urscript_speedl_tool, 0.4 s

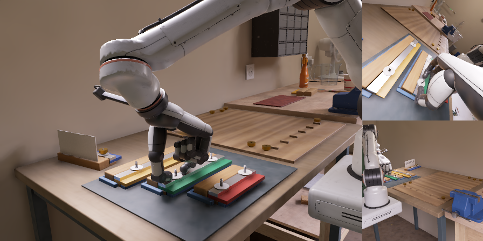R -19 288 636, 0 100 0, 68 0 73, 18, tips 24 39 155, 24 92 156, 9 64 89, -14 61 79, -31 59 72. Camera 317, -1 24 97, 100 4 0

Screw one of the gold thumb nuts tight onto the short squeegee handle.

speedl(in_tool([-0.001, 0.003, -0.091, 0.00, 0.00, 0.00]), a=5)
rq_move(220)
set_thumb([0.000, 0.003, 0.000])
set_index([0.000, 0.000, 0.000])
set_middle([0.000, -0.001, 0.019])
set_ring([0.001, -0.008, 0.023])
set_little([-0.002, -0.001, 0.011])
